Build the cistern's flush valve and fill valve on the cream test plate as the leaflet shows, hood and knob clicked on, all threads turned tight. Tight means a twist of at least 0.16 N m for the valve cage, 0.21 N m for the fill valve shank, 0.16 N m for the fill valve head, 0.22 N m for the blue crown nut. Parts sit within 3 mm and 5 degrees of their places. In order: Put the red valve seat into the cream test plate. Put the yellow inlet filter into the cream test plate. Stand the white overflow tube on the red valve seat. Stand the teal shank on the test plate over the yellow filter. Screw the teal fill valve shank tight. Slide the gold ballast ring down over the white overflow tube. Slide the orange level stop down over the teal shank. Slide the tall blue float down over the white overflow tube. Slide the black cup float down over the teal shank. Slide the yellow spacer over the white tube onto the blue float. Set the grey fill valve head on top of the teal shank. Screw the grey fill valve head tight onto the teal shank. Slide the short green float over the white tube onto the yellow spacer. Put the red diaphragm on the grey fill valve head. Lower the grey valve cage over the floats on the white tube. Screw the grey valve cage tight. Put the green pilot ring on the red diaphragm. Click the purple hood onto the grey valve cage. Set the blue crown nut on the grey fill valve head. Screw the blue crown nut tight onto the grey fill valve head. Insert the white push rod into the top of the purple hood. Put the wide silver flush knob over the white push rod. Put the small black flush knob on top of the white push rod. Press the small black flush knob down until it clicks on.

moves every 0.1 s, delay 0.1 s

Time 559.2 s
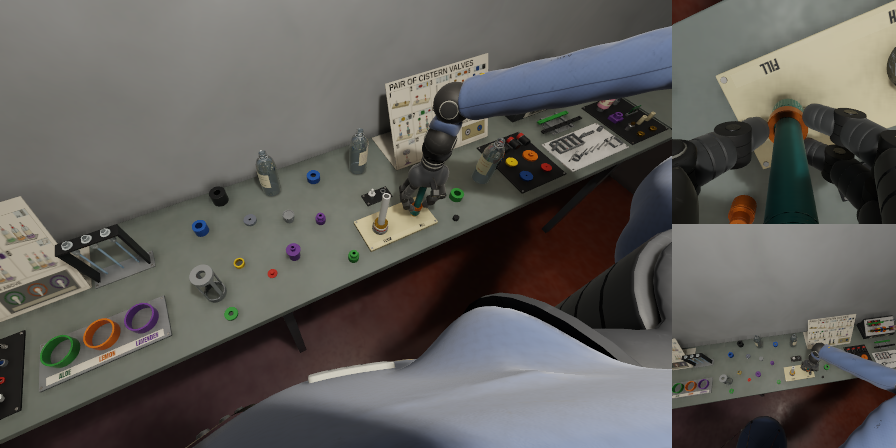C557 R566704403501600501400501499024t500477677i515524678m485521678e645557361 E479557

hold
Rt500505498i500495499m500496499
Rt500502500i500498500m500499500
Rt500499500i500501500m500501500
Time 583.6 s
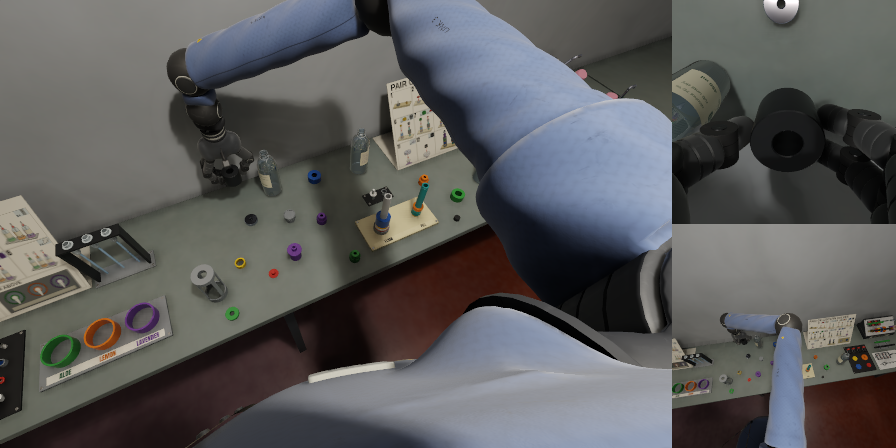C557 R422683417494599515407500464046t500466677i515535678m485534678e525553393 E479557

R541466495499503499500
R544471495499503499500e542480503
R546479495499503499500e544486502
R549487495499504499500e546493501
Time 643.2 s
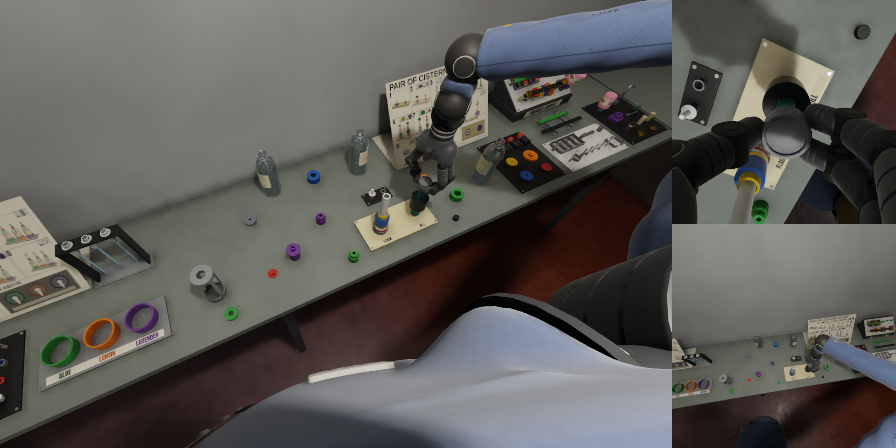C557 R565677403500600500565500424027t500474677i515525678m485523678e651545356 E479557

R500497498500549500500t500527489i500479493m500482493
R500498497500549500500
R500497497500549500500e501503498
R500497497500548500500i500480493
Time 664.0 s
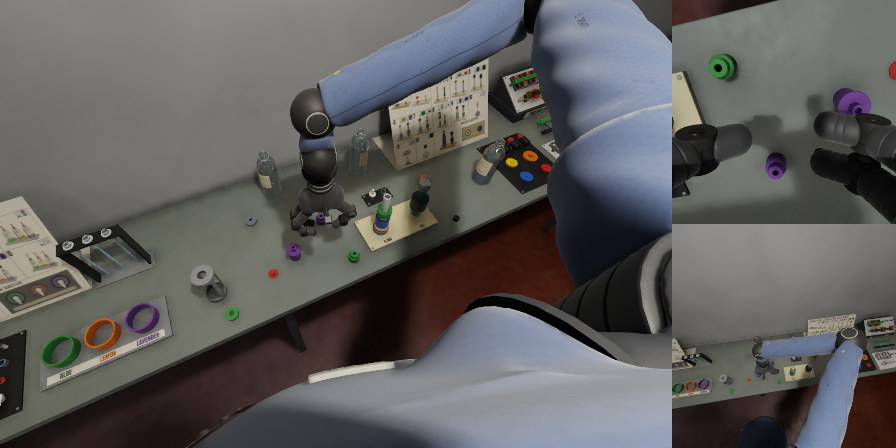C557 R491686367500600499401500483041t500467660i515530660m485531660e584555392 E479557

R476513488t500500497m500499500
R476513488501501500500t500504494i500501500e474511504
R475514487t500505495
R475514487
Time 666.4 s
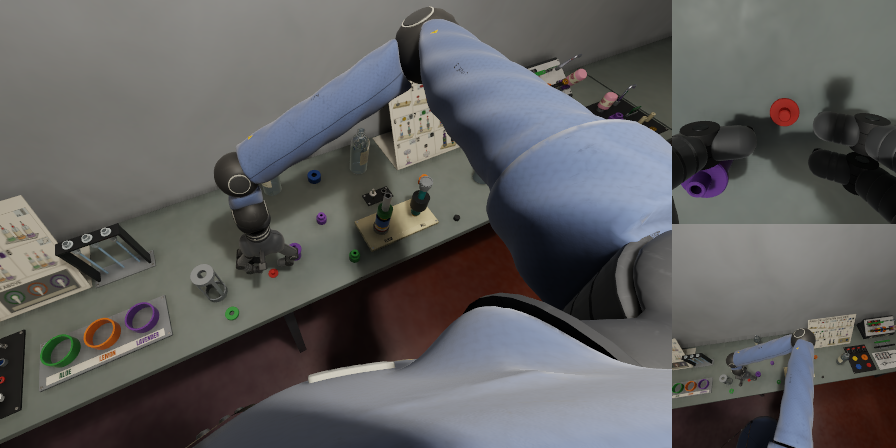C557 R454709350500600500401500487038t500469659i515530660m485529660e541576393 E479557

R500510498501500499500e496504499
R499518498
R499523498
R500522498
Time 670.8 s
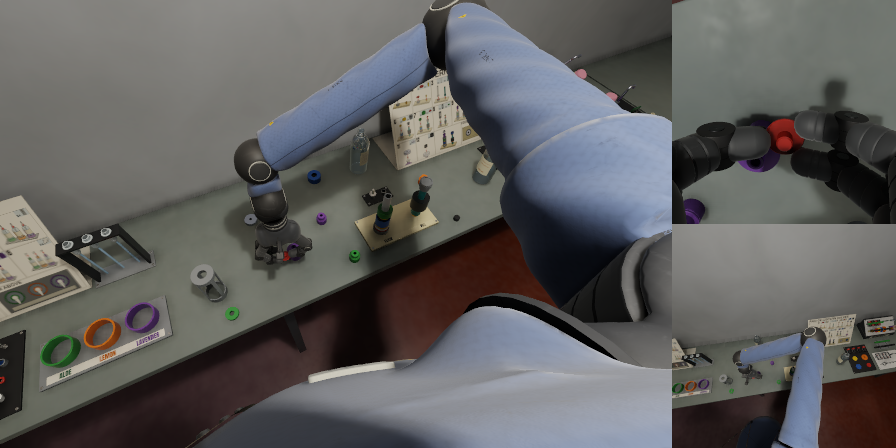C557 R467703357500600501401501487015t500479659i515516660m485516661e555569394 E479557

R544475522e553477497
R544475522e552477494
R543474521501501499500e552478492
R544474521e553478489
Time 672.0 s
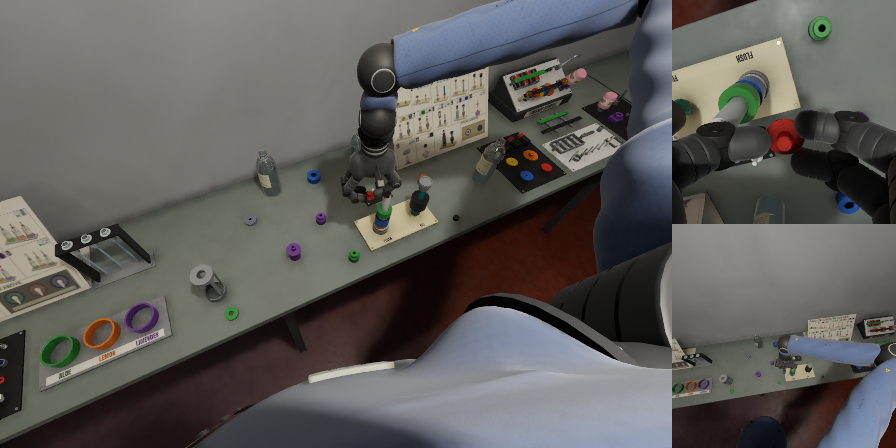C557 R526672387502600503401502490015t500479659i515516660m485516661e622543378 E479557

R547493524501501499500e540499473
R548494524e536501473
R547494523501500499500e534501473
R543495520501501499500e530503475
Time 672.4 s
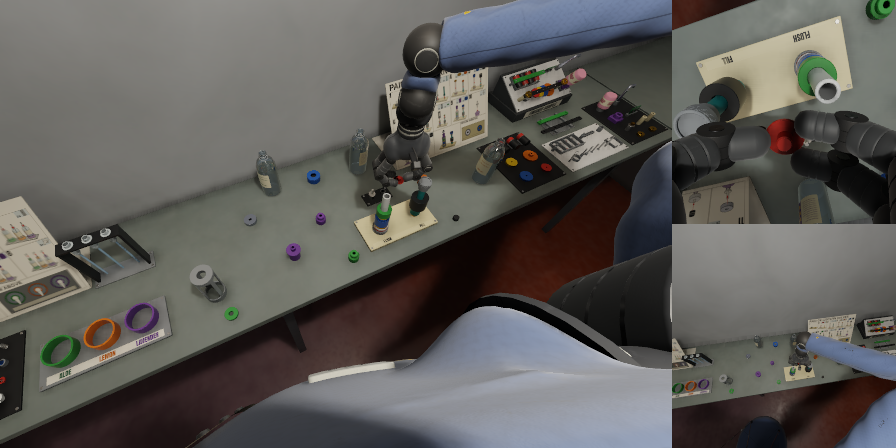C557 R546669398502600504400503491015t500479659i515516660m485516661e639542366 E479557

R537495518e523502480
R526497512501500499500e514500487
R515498507e507501493
R506498502501500499500
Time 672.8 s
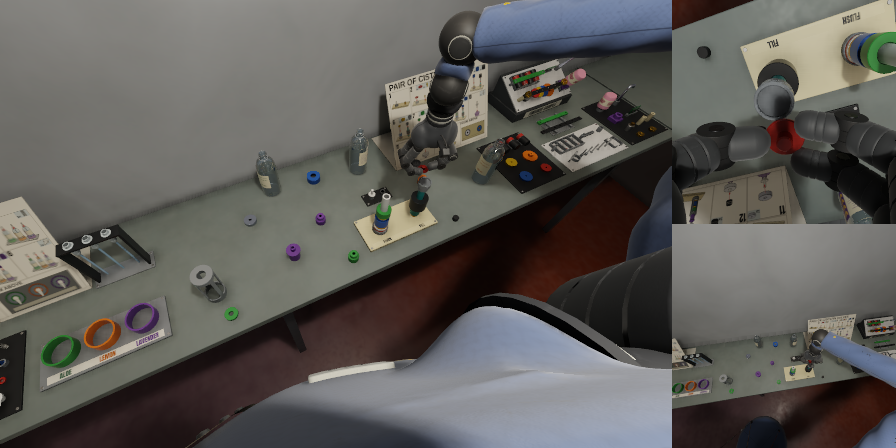C557 R563668407503600505400503491015t500479659i515516660m485516661e649542358 E479557

hold
hold
hold
hold
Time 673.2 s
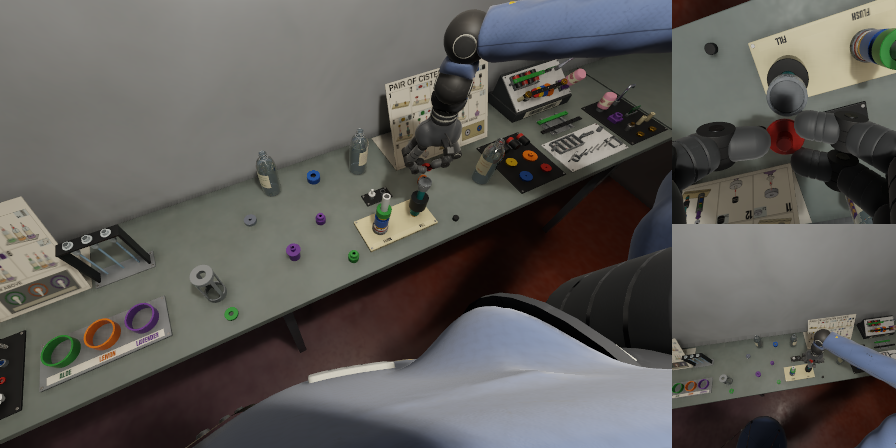C557 R565668407503600505400504491015t500479659i515516660m485516661e650542357 E479557

R500502496
R500507493501500500500
R500512490502500501500
R500515488
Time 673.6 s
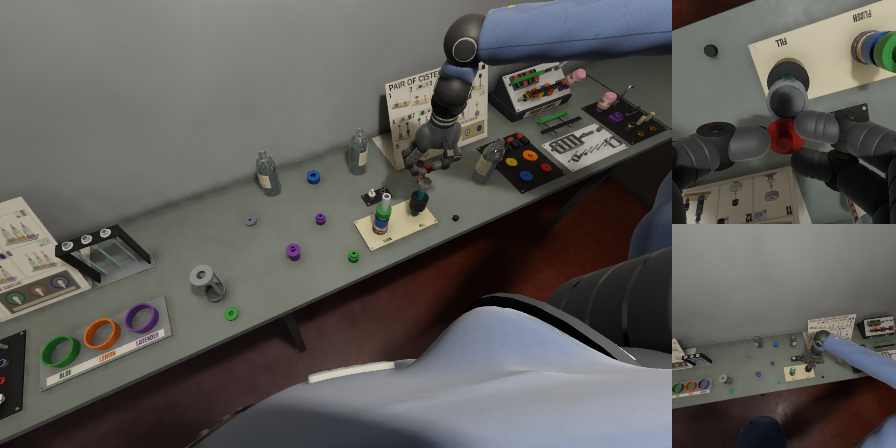C557 R565670406504600506400504491015t500479659i515516660m485516661e651543356 E479557

R501513490501501501500
R501508494
R499502497
R499500498
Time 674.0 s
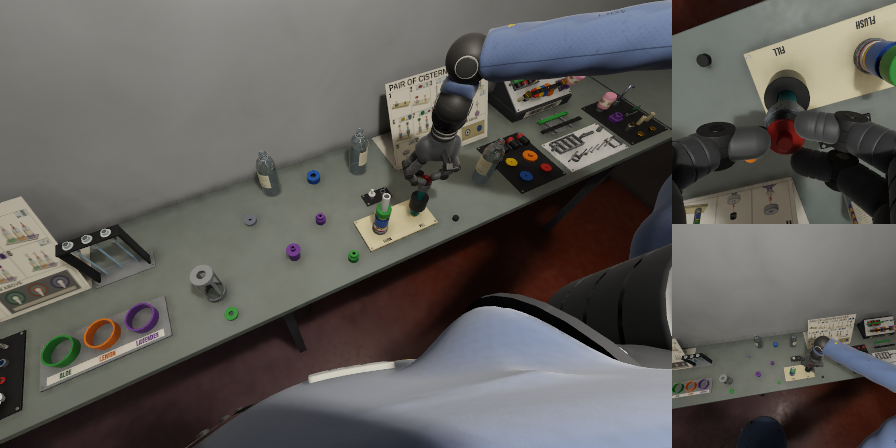C557 R565676403502600507400503492015t500479659i515516660m485516661e652546355 E479557

hold
hold
hold
R499500498
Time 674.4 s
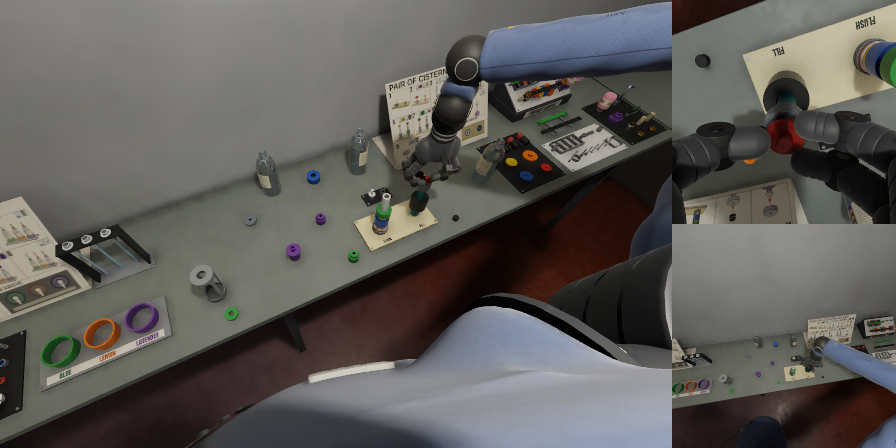C557 R565676403502600507400503492015t500479659i515516660m485516661e652546355 E479557

R499501498
R499501499500499499500
R499500499
R499500499500500500500
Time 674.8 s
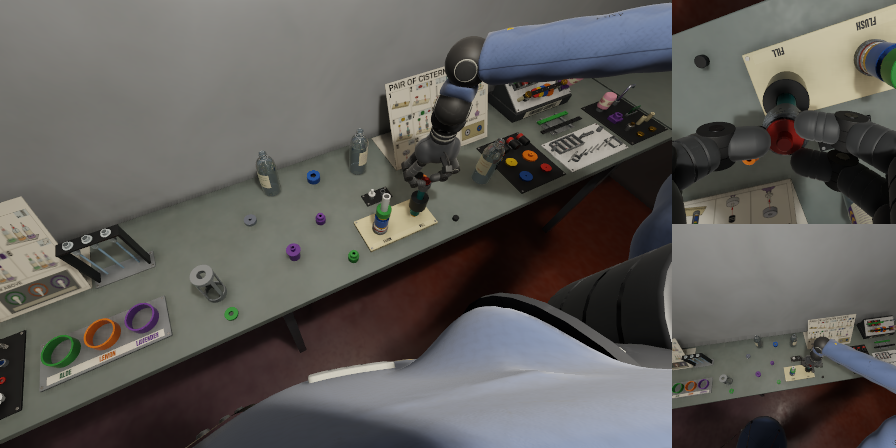C557 R565677403503600507400503492015t500479659i515516660m485516661e652546355 E479557

hold
hold
Rt500502499i500498500m500498499
Rt500499500i500499500m500499500
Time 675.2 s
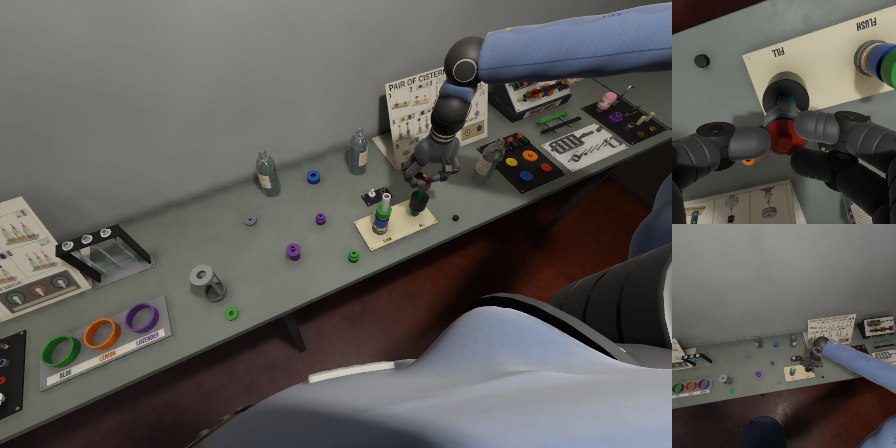C557 R565677403503600507400503491015t500479660i515516660m485516661e652546356 E479557

Rt500498500i500502500m500502500
Rt500497500i500503500m500504500
Rt500496500i500505500m500505500
Rt500491500i500511501m500509500
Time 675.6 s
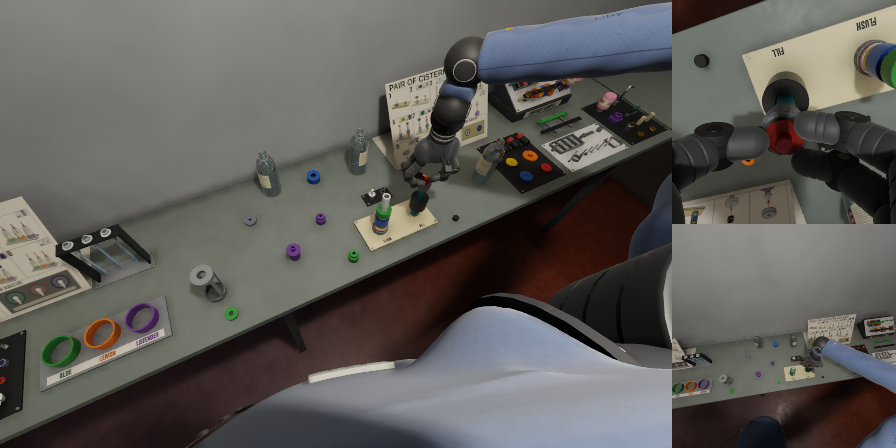C557 R565677403503600507400503491017t500478659i515517659m485517661e652547356 E479557

Rt500487502i500515501m500511500
Rt500491500i500515501m500510500
Rt500499500i500509501
Rt500503499i500501500m500501500
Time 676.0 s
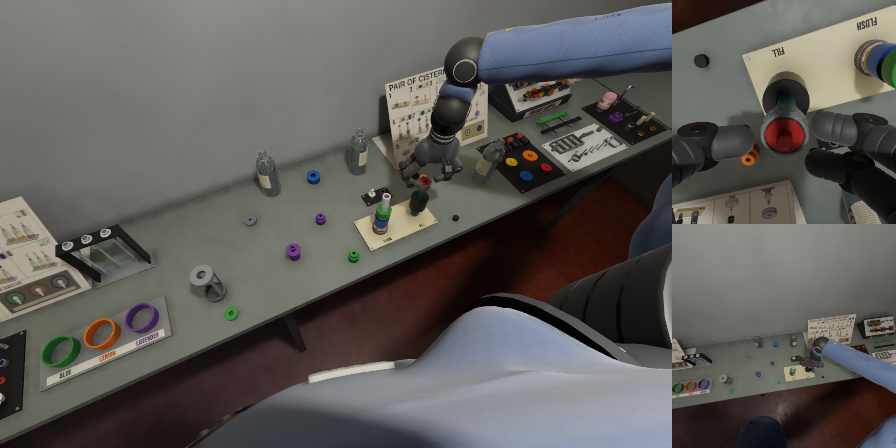C557 R565677403503600507400503492041t500466660i515530660m485528660e652547355 E479557

Ri500497500
hold
hold
Ri500499500
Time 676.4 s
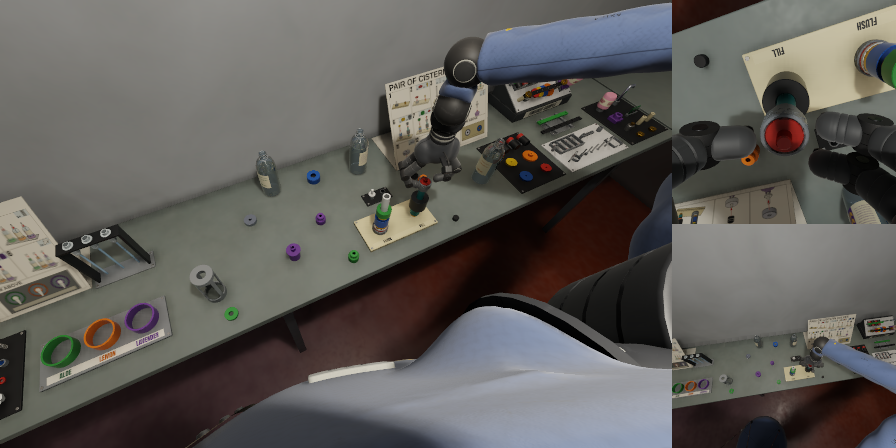C557 R565677403503600507400503492039t500469659i515531660m485530660e652547355 E479557

Ri500499500
hold
hold
R500494498
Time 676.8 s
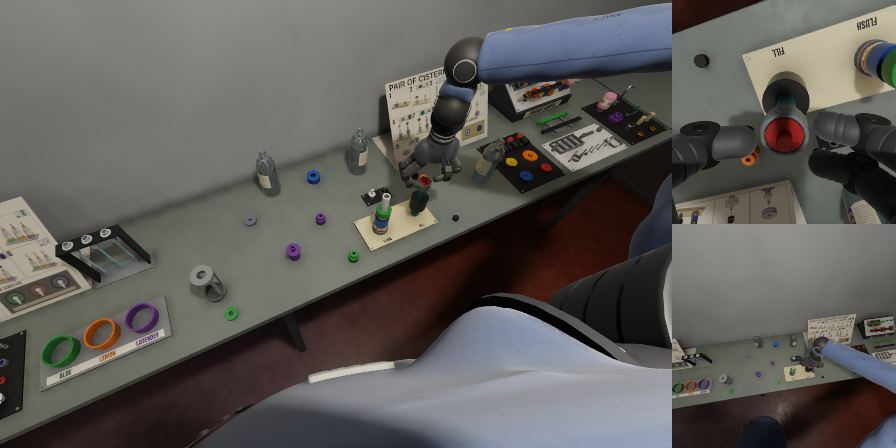C557 R565677403503600507400503492038t500469659i515530660m485529660e652547355 E479557

R500491498
R499489499
R499488499
R499488498
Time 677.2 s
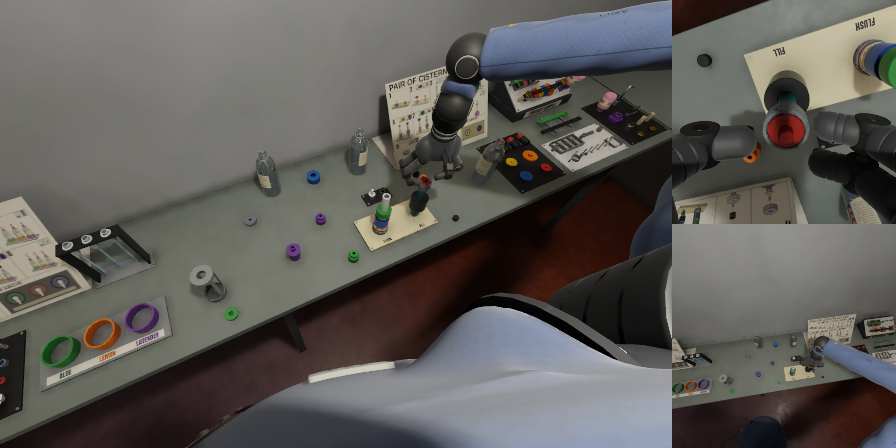C557 R565674403502600507400503492038t500469659i515530660m485529660e652546355 E479557

R499490498
hold
R499497499
hold
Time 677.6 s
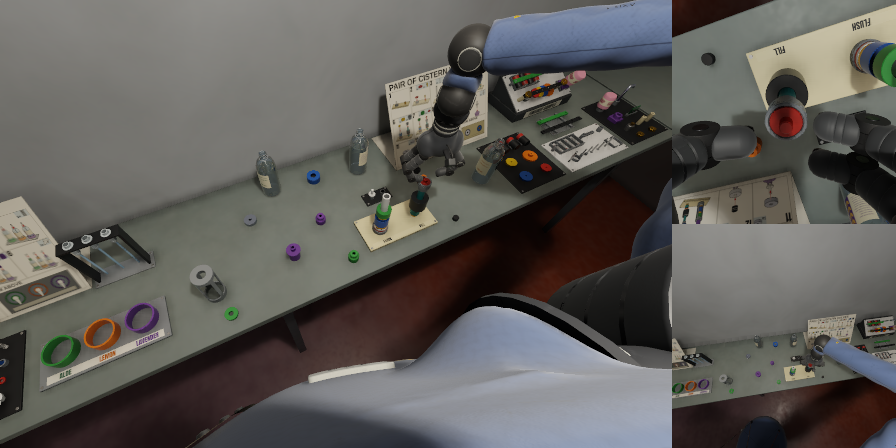C557 R565671403503600507400503492038t500469659i515530660m485529660e653545354 E479557

hold
hold
hold
R498498498
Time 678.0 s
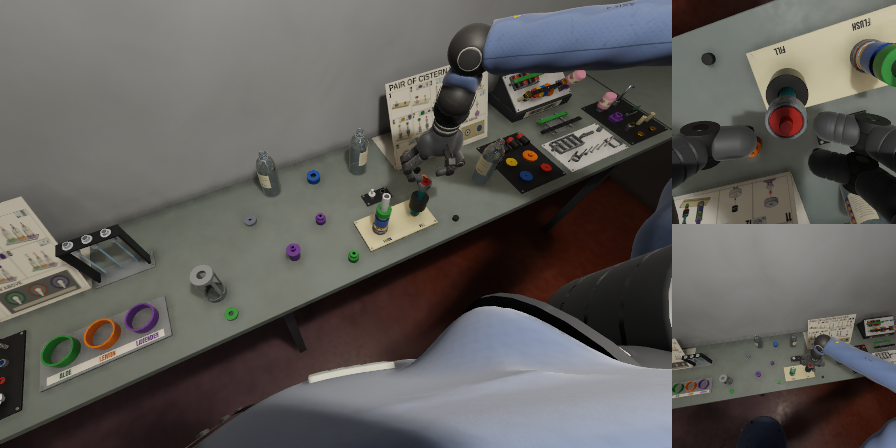C557 R565671403503600507400503492038t500469659i515530660m485529660e653545354 E479557

hold
hold
hold
Rt500498502i500502502m500502502
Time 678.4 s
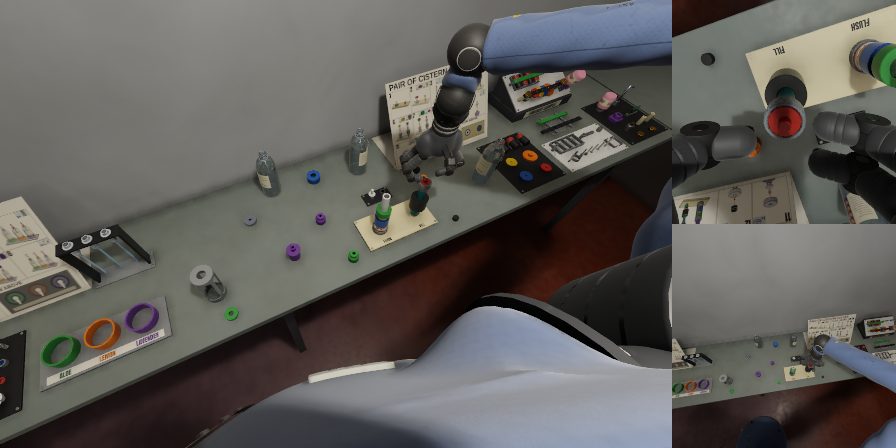C557 R565671403503600507400503492038t500469659i515530660m485529660e653545354 E479557

Rt500486511i500515512m500515512
Rt500466519i500537519m500537519
Rt500452515i500546515m500546515
Rt500460506i500538505m500538505
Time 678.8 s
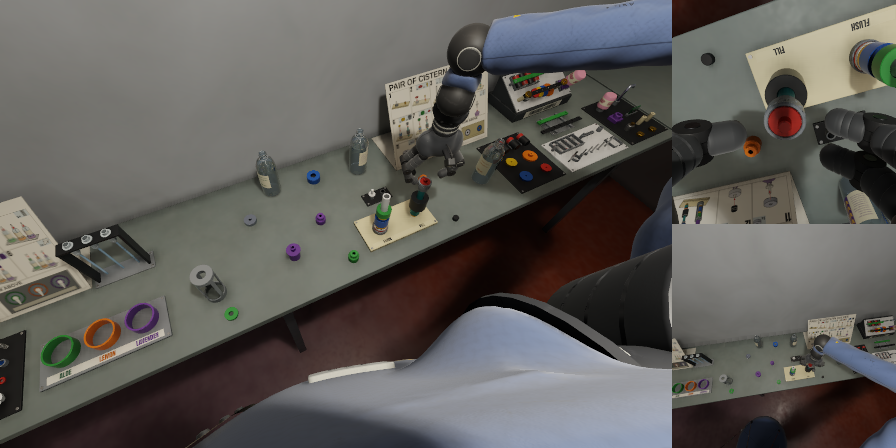C557 R565671403503600507400503492072t500453672i515547674m485547674e653545354 E479557

Rt500476500i500520500
Rt500487498i500513498m500513498
Ri500507499
hold
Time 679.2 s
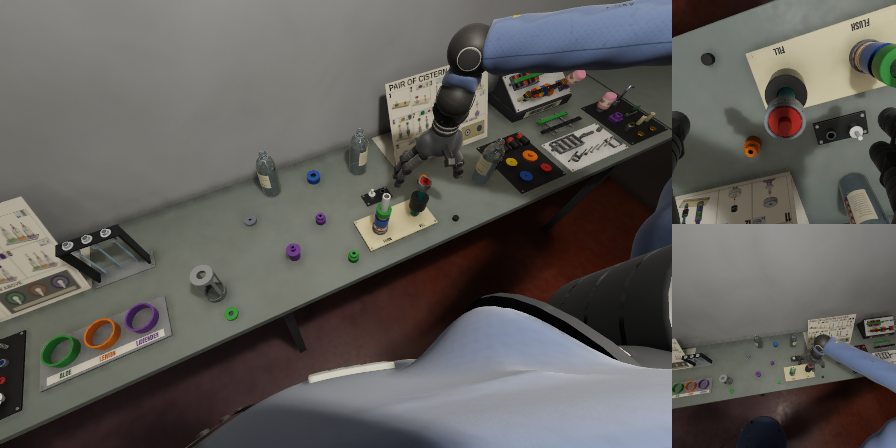C557 R565671403503600507400503492152t500411678i515587679m485586679e653545354 E479557

R497496497t500508500i500490500m500490500
R491493495t500512500i500488500m500488500e497495503
R481490491t500511499i500489499m500489499
R470488485t500509499i500490499m500490499
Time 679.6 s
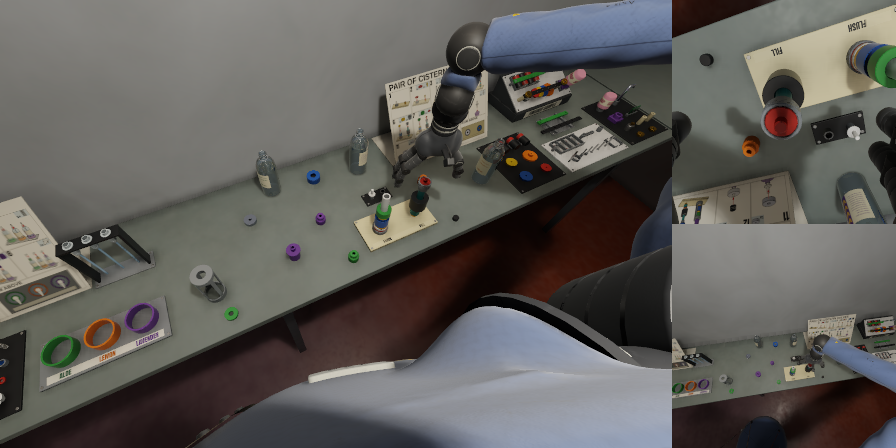C557 R563670402502600507400503492142t500416677i515581679m485581679e652544355 E479557

R458489480499500500500t500507500i500489500m500489500
R449493477t500506500i500488500m500488500e466495529
R443497474499500500500t500506500i500487500m500488500e459495533
R442499473t500507500i500488500m500488500e455498533
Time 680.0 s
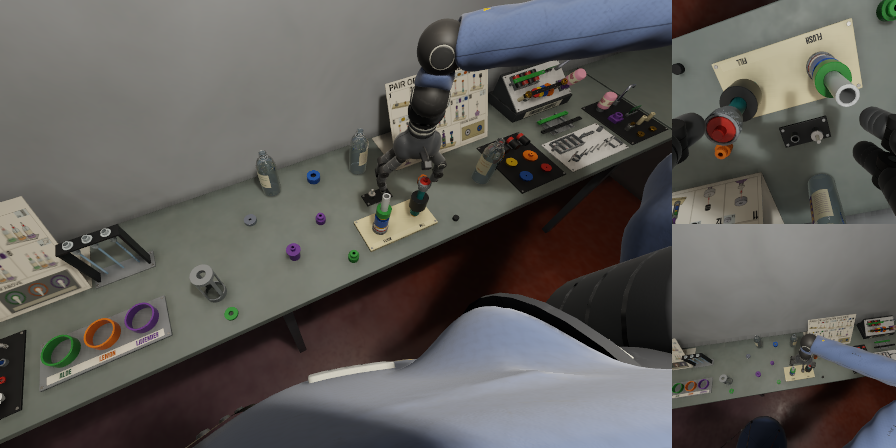C557 R546666394502600507400503492119t500426677i515568678m485568678e640541365 E479557

R441500473499500501500t500508500i500488500m500488500e451500532
R442502473498500501500t500509500i500488500m500488500e449502530
R443503472t500509500i500488500m500488500e447505528
R443503473t500509500i500495500m500495500e443504526
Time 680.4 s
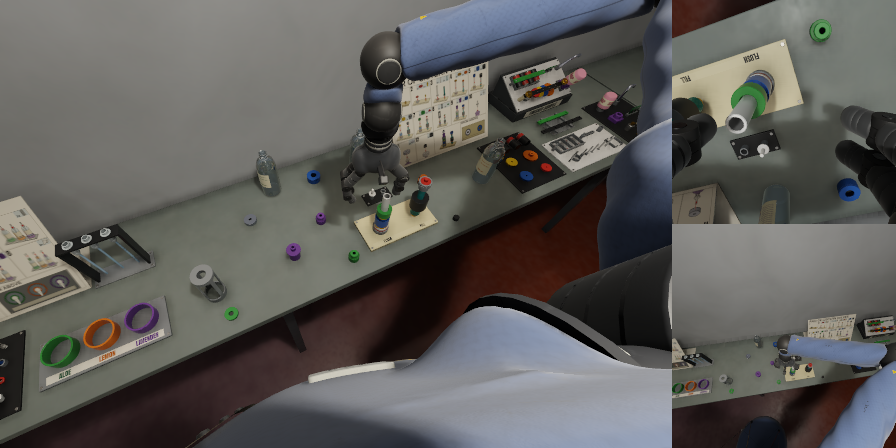C557 R521666383502600505400503492094t500436677i515552678m485553678e618540380 E479557

R442504473t500510500i500495500m500495500
R442505473499500501500t500510500
R442504473t500510500i500498500e440508517
R442504473499500501500t500501500i500497500m500497500e438507513
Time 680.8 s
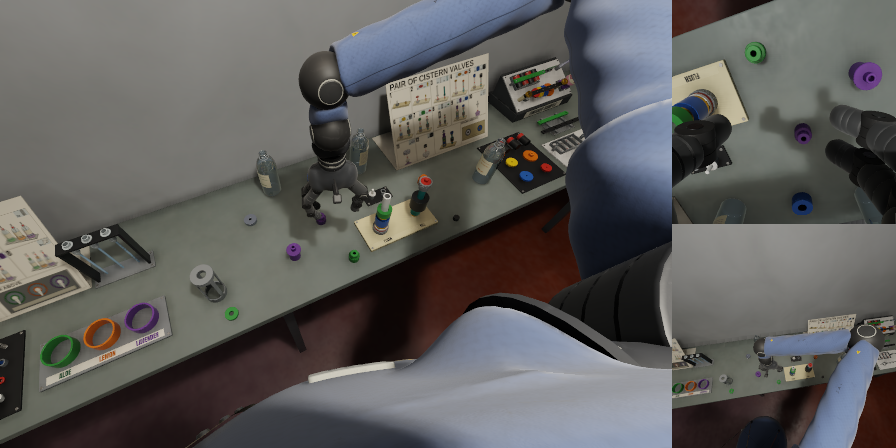C557 R496669371502600504400503492075t500448677i515545678m485545678e590542391 E479557

R441505473499499501500t500502500i500499500m500499500e437510510
R442505473t500502500i500498500m500498500e440513507
R442503475499500501500t500506499i500497500m500497500e439509503
R443506473t500501500i500499500m500499500e439511500
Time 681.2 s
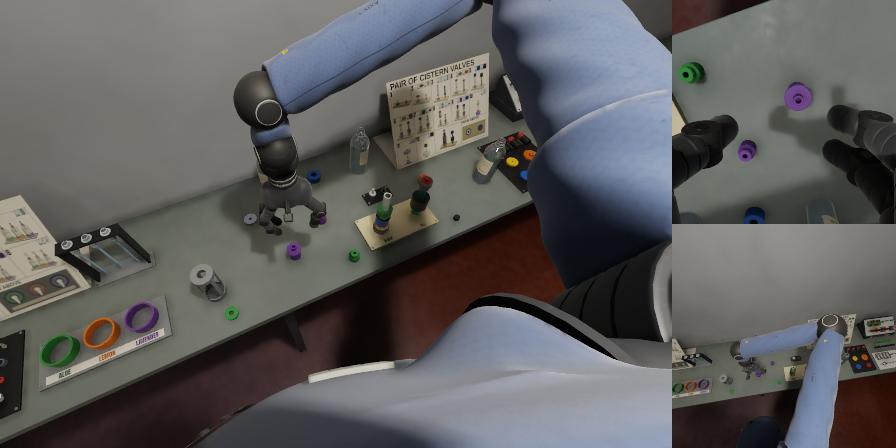C557 R471671360502600503400502491069t500452677i515543678m485544678e561545396 E479557

R443504473t500501500i500502500m500501500e441511498
R442504473m500502500e441512495
R442505473499500501500e442512491
R443505474e447512489
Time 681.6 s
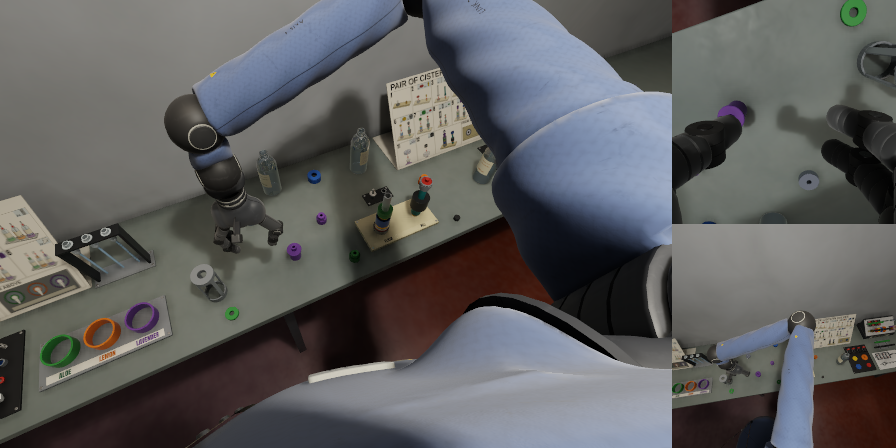C557 R446673348502600502400502492066t500455677i515543678m485543678e532549394 E479557

R446504475
R452505477
R463503483500500501500
R475501488
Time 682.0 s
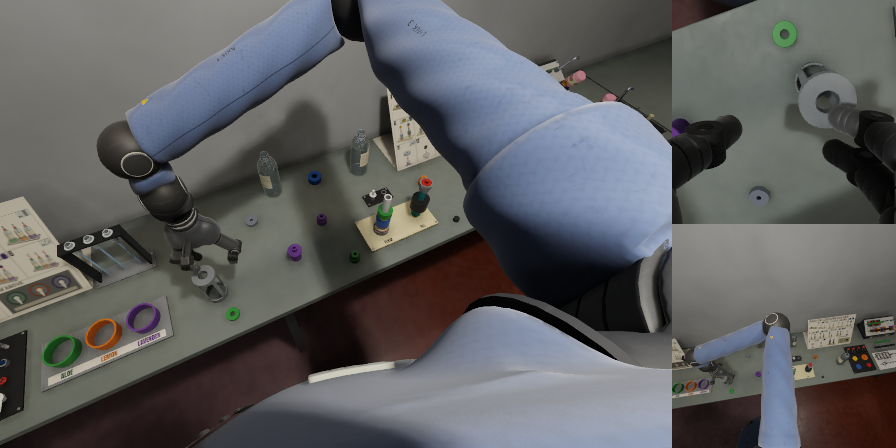C557 R423677338502600501400502492067t500455677i515544678m485544678e508555388 E479557

R487500494
R495499497
R499499499500500501500
Re494474499
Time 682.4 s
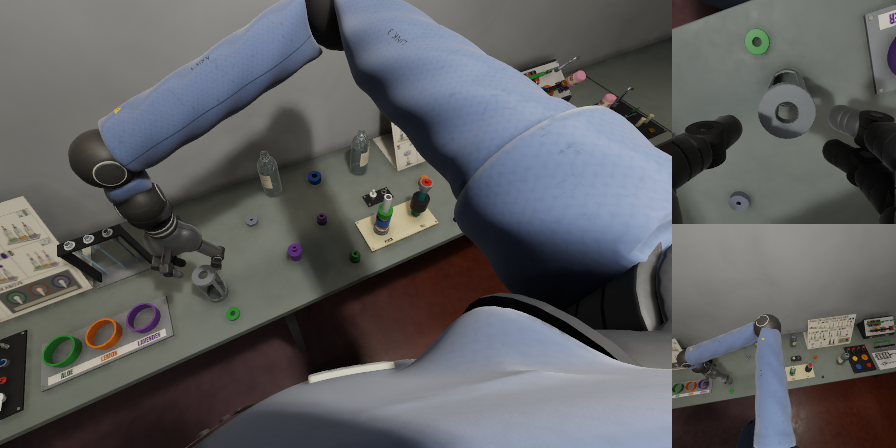C557 R416678335501600501400501492067t500455677i515544678m485544678e502557386 E479557

hold
hold
hold
R500503499
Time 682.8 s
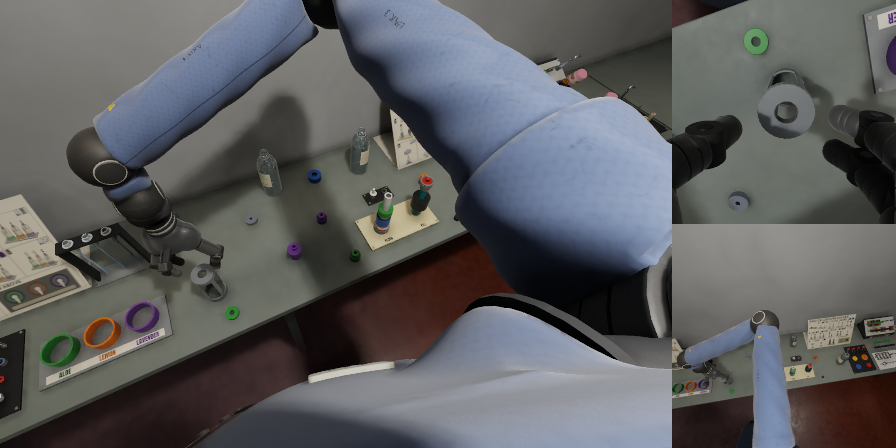C557 R416676335501600501400501492067t500455677i515544678m485544678e500548385 E479557

R499509499
R498515498499500500500
R498520498
R499521499
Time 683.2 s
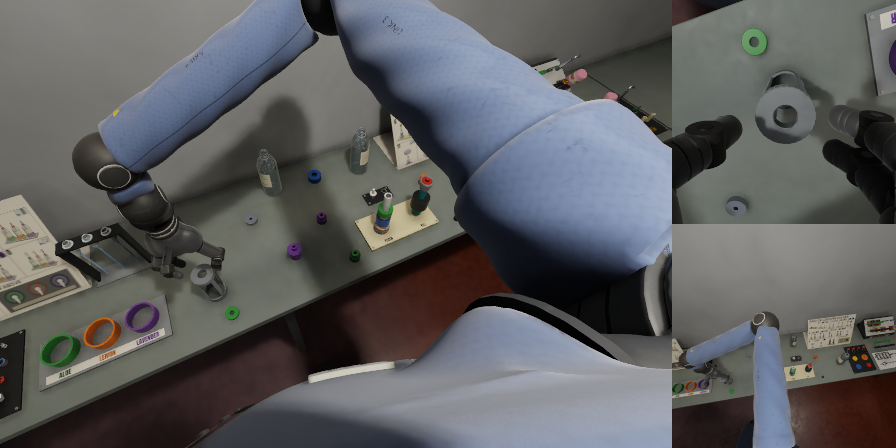C557 R415680335500600500400500492067t500455677i515544678m485544678e500552385 E479557

R499517499
R499509499
R500504498e500501500
R500501498
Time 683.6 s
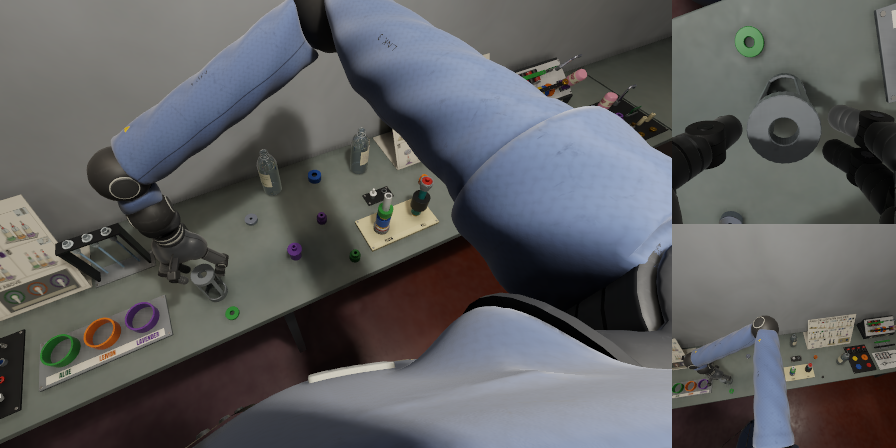C557 R415688335501600499400501492067t500455677i515544678m485544678e499557384 E479557

hold
hold
hold
hold
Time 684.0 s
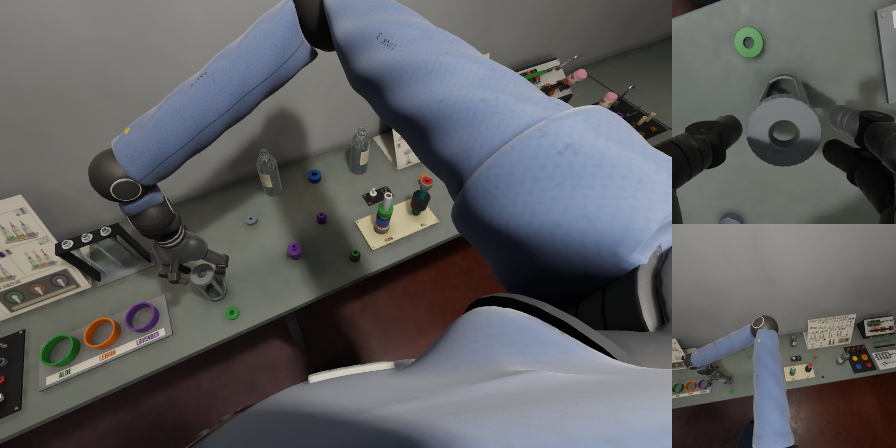C557 R415688335500600500400500492067t500455677i515544678m485544678e499557384 E479557

R500500499
hold
hold
hold
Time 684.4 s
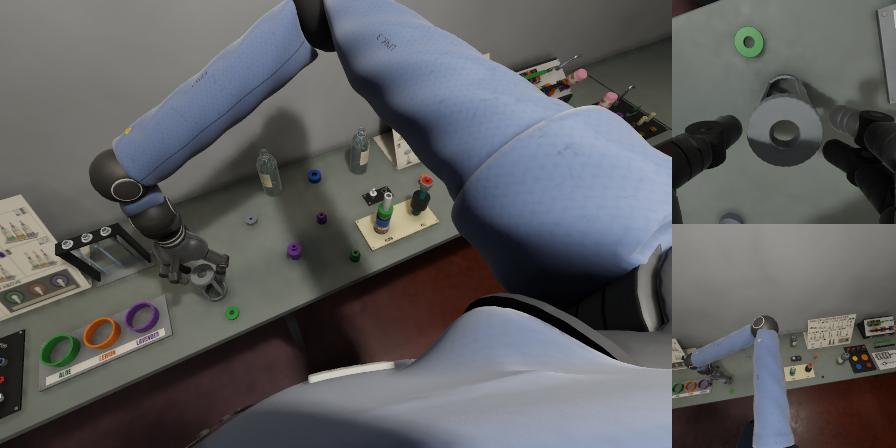C557 R415688335500600499400500492067t500455677i515544678m485544678e499557384 E479557

Rt500505500i500495500m500495500
hold
Rt500505500i500495500m500495500
Rt500505500i500495500m500495500
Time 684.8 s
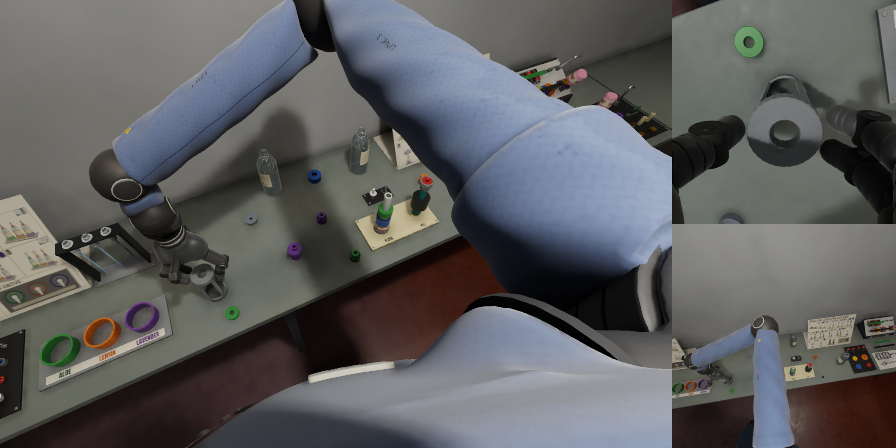C557 R415688335500600500400500492060t500458677i515541678m485541678e499557384 E479557

Rt500505500i500495500m500495500
Rt500505500i500495500m500495500
Rt500500499i500500499m500495500
Rt500503499i500498499m500498499
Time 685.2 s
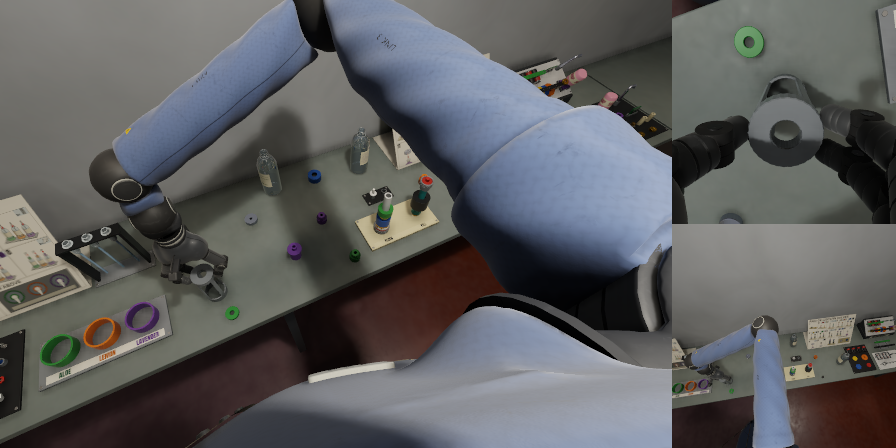C557 R415688335500600500400500492052t500462677i515537678m485536678e499557384 E479557

Rt500507498i500496499m500497499
Rt500508499
Rm500496499
Rt500506499i500495499
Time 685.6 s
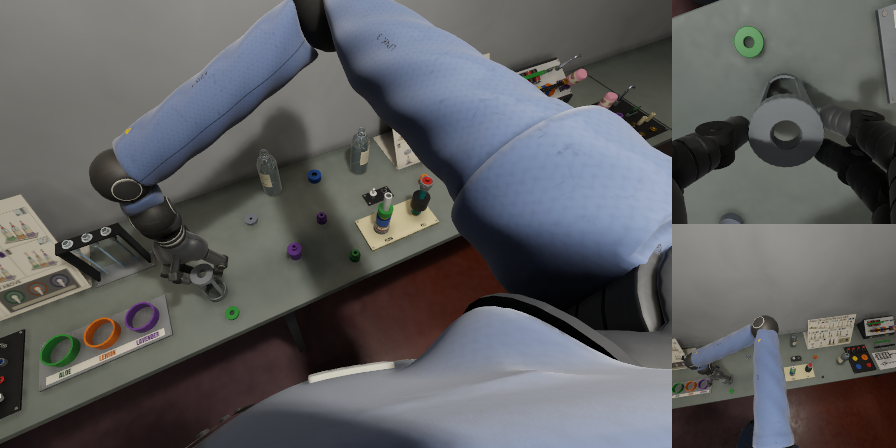C557 R415688335500600500400500492050t500463676i515537678m485536678e499557384 E479557

R500497499
R500493499
R499486499
R499478499
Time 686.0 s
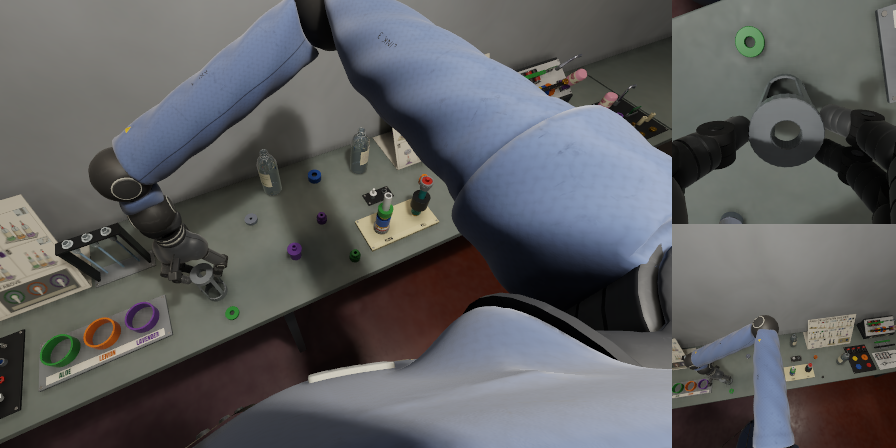C557 R416687335500600500400500492050t500463677i515537678m485536678e499556385 E479557

R499475499
R499479498
R500488498
R499494499
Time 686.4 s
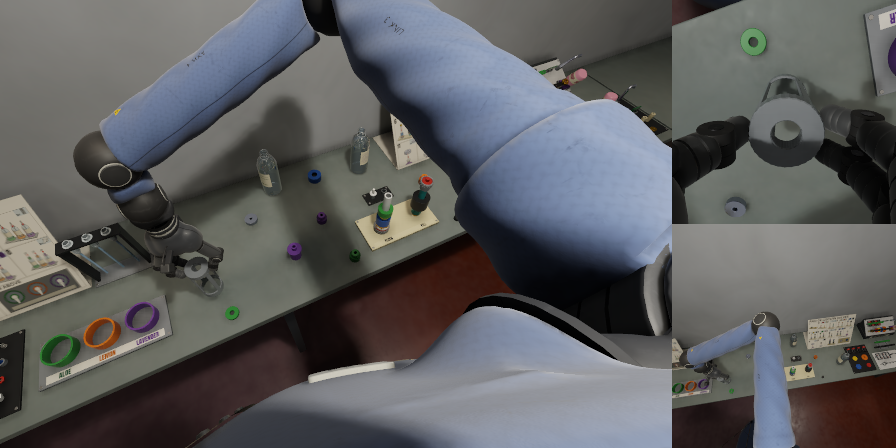C557 R415678335500600500400500492050t500463677i515537678m485536678e500551385 E479557

hold
hold
hold
R503498500500498500500
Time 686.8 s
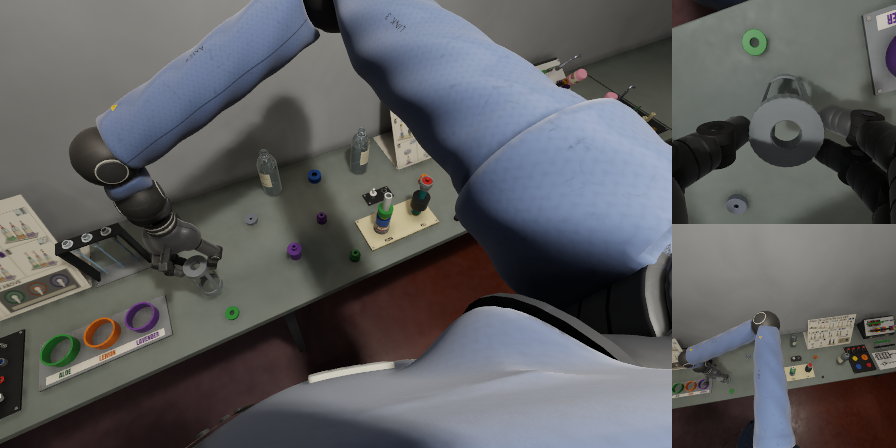C557 R415677335500600500400500492050t500463677i515537678m485536678e501550385 E479557

R508496502500495500500
R516493506500491500500e516489507
R523491509500488500500
R529489511500485500500
